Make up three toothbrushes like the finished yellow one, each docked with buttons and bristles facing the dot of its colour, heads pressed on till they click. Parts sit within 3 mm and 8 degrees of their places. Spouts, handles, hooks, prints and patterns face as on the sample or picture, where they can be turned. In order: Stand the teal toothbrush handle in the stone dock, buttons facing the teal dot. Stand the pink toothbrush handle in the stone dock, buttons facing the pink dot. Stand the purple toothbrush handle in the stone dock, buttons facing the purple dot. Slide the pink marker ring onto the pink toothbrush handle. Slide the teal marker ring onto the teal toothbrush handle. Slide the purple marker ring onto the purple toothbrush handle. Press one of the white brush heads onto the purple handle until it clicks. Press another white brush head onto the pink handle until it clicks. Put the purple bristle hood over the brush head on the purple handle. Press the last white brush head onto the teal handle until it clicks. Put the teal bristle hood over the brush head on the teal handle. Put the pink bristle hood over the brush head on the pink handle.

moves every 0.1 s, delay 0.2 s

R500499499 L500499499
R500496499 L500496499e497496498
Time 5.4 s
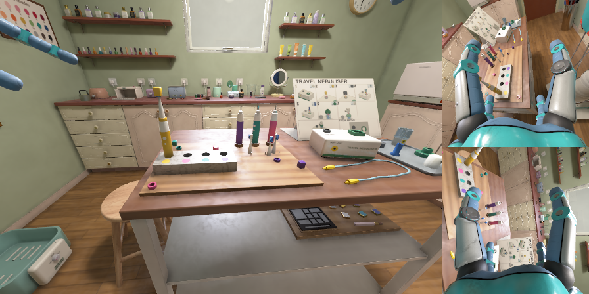C524 R558454324442541570563468571126t500427623i572500623m500572623r428500623e641480269 L451482303588539526541461418126t500573623i573500623m500427623r427500623e385519250 E493525

R500490499e503487495 L500490499e491486495
R500483499e505477492 L500483499e488476493
R500477498e504472493 L500477499e489471494
R500472498e503470495 L500473499e490468496
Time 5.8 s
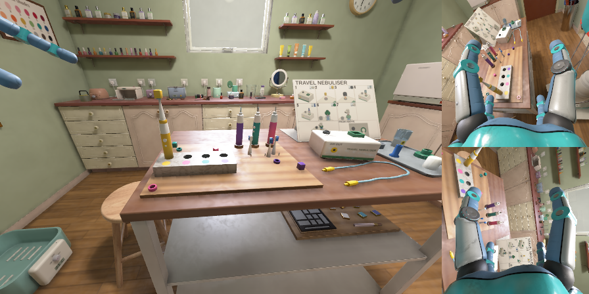C524 R558454324442541570563468571126t500427623i572500623m500572623r428500623e642478268 L451481303588539526541461418126t500573623i573500623m500427623r427500623e382516249 E493525

R500474500e502471496 L500474499e492470497
R500478500e502476496 L500478499e494475496
R500480499e502479496 L500480499e496477496
R501479499e502478496 L500479499e496476496
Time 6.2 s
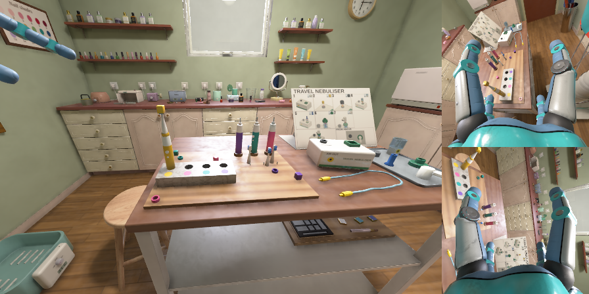C524 R558452324442541570563468571126t500427623i572500623m500572623r428500623e643475266 L451480303588539526541461418126t500573623i573500623m500427623r427500623e379512247 E493525

R500479499e502476496 L500478500e495475496
R500479500e502476496 L500479500e495474496
R500482500e502479495 L500482499e495477494
R500488499e502484495 L500488499e496482493
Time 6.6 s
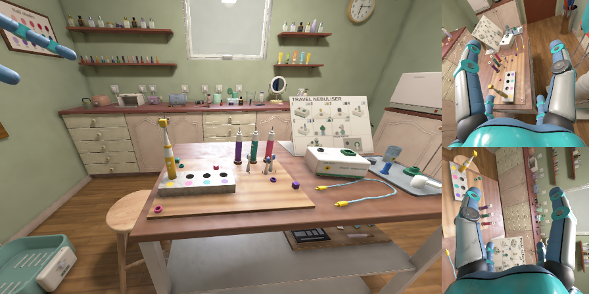C524 R558453324442541570563468571126t500427623i572500623m500572623r428500623e643475265 L451480303588539526541461418126t500573623i573500623m500427623r427500623e377512246 E493525

Re502492496 Le497491496
hold
hold
hold
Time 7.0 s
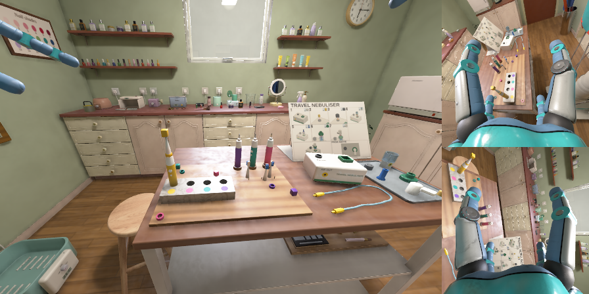C524 R558455324442541570563468571126t500427623i572500623m500572623r428500623e644474263 L451482303588539525541460418126t500573623i573500623m500427623r427500623e375510244 E493525

hold
B500500502
B502500510
B504500523
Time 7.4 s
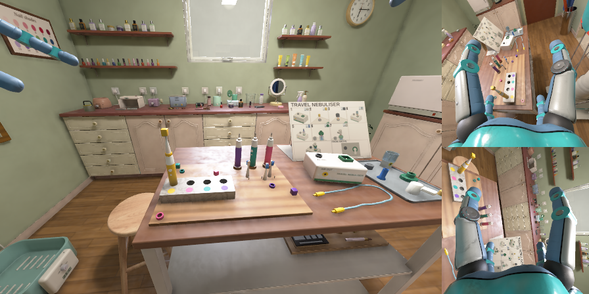C524 R558455324442541570563468571126t500427623i572500623m500572623r428500623e644473263 L451482303588539526541460418126t500573623i573500623m500427623r427500623e375510244 E493525

R499499501 B505501538
L499499499 B507502549
B509503558
R499499501 B510504564
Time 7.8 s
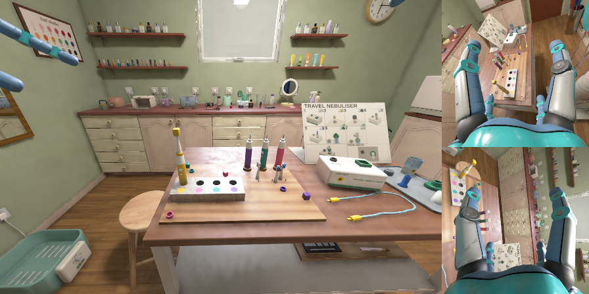C524 R558455324442541570563468571126t500427623i572500623m500572623r428500623e645474260 L451482303588539526541461418126t500573623i573500623m500427623r427500623e376510247 E493525

B510506568
B511508567
L499499500 B511510562
B511512558
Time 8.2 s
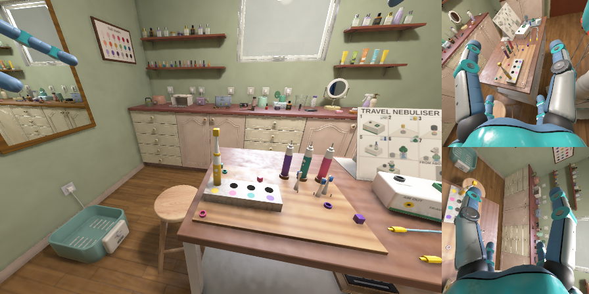C524 R558455324442541570563468571126t500427623i572500623m500572623r428500623e644473264 L451482303588539526541461418126t500573623i573500623m500427623r427500623e375510244 E493525

B511514554
B511516548
L500499500 B510518537
B508519525
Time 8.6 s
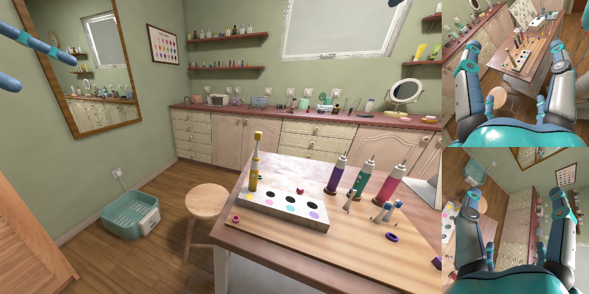C524 R558455324442541570563468571126t500427623i572500623m500572623r428500623e644473264 L451482303588539526541461418126t500573623i573500623m500427623r427500623e375510244 E493525

B506520513
B504521504
R501498496 L501498498
R501498497
